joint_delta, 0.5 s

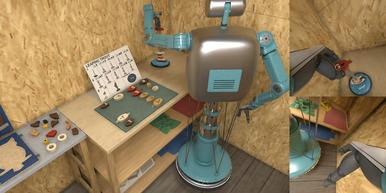R joints -31 28 -18 79 43 -19 -23, 100 -281 638, -28 3 -96, 91 34 -25, 96, tips 15 -12 123, 21 106 124, 4 106 125. L joints 67 40 -19 67 59 -89 -2, 599 381 1192, -3 -20 -98, -99 17 0, 32, tips 15 -22 125, 21 -69 126, 4 -69 125. Torso joints 421. Base. Camera -1324 355 1950, 79 7 -61, 5 -100 -5

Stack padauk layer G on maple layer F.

Rt500500500 L479501503506500514498485t500495499i500504499m500501500 B500500500
